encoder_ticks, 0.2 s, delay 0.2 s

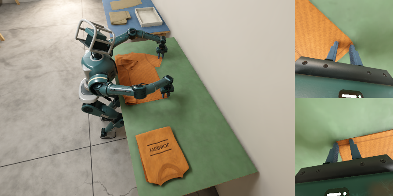R joints 109 28 -123 75 -67 72 -59, 560 -199 815, 1 0 -100, -99 -13 -1, 31. L joints 102 30 -122 49 116 -79 109, 613 324 815, 0 0 -100, 99 11 0, 32. Torso joints 250. Base. Camera 249 -1042 1943, 11 59 -80, 99 -13 3
3283,2371,651,2897,1281,2871,1372,31,3213,2394,655,2604,3363,1154,3288,32,250,0,0,2048

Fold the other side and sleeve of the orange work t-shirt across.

3284,2379,649,2912,1277,2866,1379,16,3218,2407,653,2632,3358,1162,3300,22,250,0,0,2048
